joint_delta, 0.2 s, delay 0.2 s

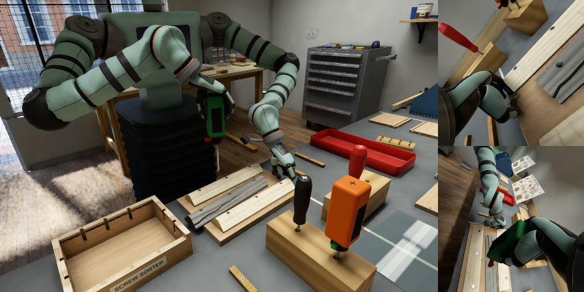R joints 53 41 -38 118 94 -93 45, 417 -43 1045, -8 6 -100, 56 83 1, 37, tips 9 16 104, 17 64 105, 3 67 105. L joints 57 42 -80 95 44 -74 107, 502 132 818, -1 0 -100, -100 -4 1, 4, tips 14 -27 91, 15 -52 92, 5 -37 62. Torso joints 310. Base. Camera 933 -387 1251, -75 51 -43, 58 81 -5

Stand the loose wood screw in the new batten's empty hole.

R501501500501501499501485t502524493i500483496m500492498 L497500500504497497504501t500500500i500500500m500500500 B500500500
